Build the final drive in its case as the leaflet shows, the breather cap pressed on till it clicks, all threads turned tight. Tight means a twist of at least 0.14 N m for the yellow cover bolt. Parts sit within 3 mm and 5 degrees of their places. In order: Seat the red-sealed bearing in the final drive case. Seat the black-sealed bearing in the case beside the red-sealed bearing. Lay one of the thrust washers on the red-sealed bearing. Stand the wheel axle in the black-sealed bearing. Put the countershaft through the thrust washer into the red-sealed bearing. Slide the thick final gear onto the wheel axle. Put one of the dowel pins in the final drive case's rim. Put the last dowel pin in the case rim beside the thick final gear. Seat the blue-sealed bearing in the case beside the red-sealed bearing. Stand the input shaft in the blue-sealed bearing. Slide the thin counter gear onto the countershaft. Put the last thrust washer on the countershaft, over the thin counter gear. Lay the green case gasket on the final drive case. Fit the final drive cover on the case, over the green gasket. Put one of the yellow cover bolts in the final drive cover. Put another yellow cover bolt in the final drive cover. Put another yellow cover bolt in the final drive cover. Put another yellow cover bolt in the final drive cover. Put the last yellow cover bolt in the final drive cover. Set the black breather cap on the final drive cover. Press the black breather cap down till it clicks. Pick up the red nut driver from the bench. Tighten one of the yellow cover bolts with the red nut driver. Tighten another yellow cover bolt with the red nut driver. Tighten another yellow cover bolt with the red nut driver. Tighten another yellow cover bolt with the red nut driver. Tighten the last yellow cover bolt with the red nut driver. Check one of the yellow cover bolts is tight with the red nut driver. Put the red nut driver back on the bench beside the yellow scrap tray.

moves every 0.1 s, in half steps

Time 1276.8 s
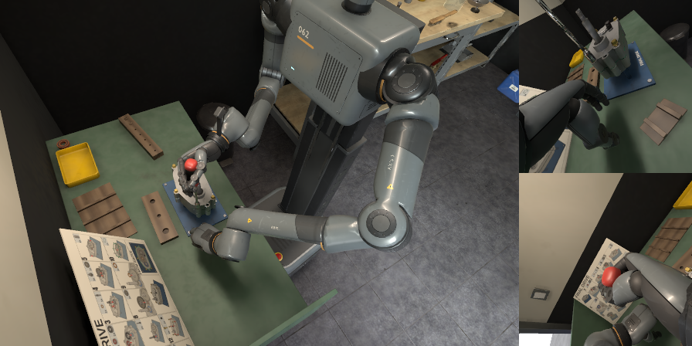C555 R477669352508501400407535493000t519550619i524558626m506545622r486564621e532679480 L488734341500600500579500438058t516491624i527416625m506416625r487460567e578636314

Re455498515
Re440496520
Re439492517
R500500502501514492500e470498500
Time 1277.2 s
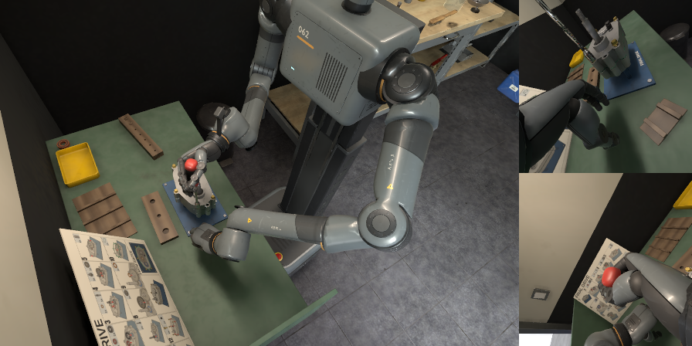C555 R477669352508500400407535493000t519550619i524557626m506545622r486564621e522678484 L488734341500600500579500438058t516491624i527416625m506416625r487460567e578636314

R498498502500528494500
R496498500500536494500e551510460
R496498498501538492500
R496498500501538492500
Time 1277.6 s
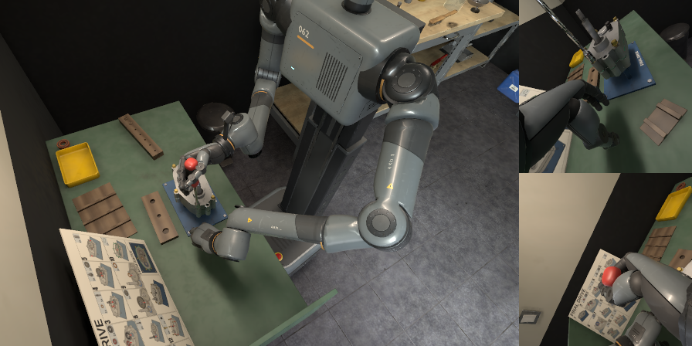C555 R474669352485501401407535514000t519550619i524558626m506545622r486564621e529679477 L488734341500600500579500438058t516491624i527416625m506416625r487460567e578636314

R496498502498536494500e568500445
R498500502498526494500
hold
hold
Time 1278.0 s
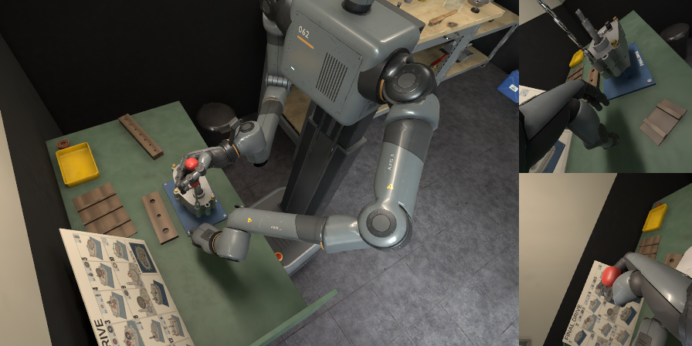C555 R473669353469501405411534530000t519550619i524558626m506545622r486564621e538679471 L488734341500600500579500438058t516491624i527416625m506416625r487460567e578636314

R502498500
Re517496491
R504498498498502494500t499499501i499489496m500505502r500500499
R504500496500500498500t499487503i500500498m500515503r500503500e521496490
